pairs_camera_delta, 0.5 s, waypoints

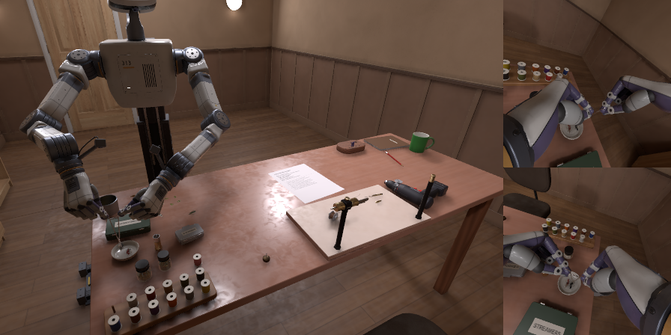R -422 139 808, 30 75 59, 30 51 -81, 0, tips 9 43 124, 18 46 124, 6 45 63, -10 43 56, -22 42 51. L -377 134 822, -87 49 -2, -31 -51 81, 0, tips 9 -42 124, 18 -45 123, 6 -45 63, -10 -43 56, -22 -42 51. Base. Camera 660, 1 -88 -47

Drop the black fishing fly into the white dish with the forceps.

R: position x=-3 y=+17 z=+9 rotation rx=+0.1 ry=-0.2 rz=-0.4 grip=+1 thumb thumb_x=+10 thumb_y=+31 thumb_z=-15 index index_x=+6 index_y=-27 index_z=-17 middle middle_x=+0 middle_y=+0 middle_z=-1 ring ring_x=+0 ring_y=+0 ring_z=+0 little little_x=+1 little_y=-1 little_z=+1 | L: position x=+0 y=+15 z=+11 rotation rx=-0.2 ry=+0.3 rz=+0.3 thumb thumb_x=+10 thumb_y=-31 thumb_z=-15 index index_x=+6 index_y=+26 index_z=-17 middle middle_x=+0 middle_y=+0 middle_z=+0 ring ring_x=+0 ring_y=+0 ring_z=+0 little little_x=+0 little_y=+0 little_z=+0 | base forward=+0 left=+0 turn_left=+0.0
